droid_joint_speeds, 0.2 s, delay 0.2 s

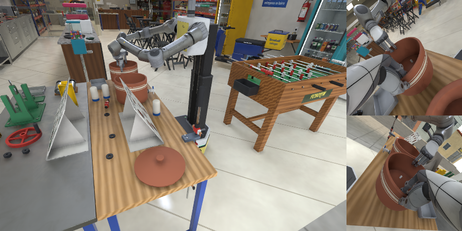R joints 39 67 -45 88 -73 61 120, 582 -293 980, 0 0 -100, 27 96 0, 1, tips 17 40 134, 27 56 136, 1 58 135, -11 47 60. L joints 63 20 -49 79 87 -77 -47, 647 -65 982, 0 0 -100, 28 96 0, 1, tips 17 -42 133, 26 -60 135, 6 -58 136, -11 -47 60. Torso joints 810. Base. Camera 817 1442 1481, -34 -77 -54, -92 38 4

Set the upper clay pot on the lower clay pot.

[0.14, 0.10, 0.05, 0.10, 0.06, 0.13, 0.13, 1.00, 0.000, 0.000, 0.000, 0.000, 0.000, 0.000, 0.001, 0.020, 0.014, 0.000, 0.000, 0.000, 0.11, 0.07, 0.09, 0.13, 0.08, -0.12, 0.17, 1.00, 0.000, 0.000, 0.000, 0.000, 0.000, 0.000, 0.000, 0.000, 0.000, 0.000, 0.000, 0.000, 0.000, 0.000, 0.000, 0.00]
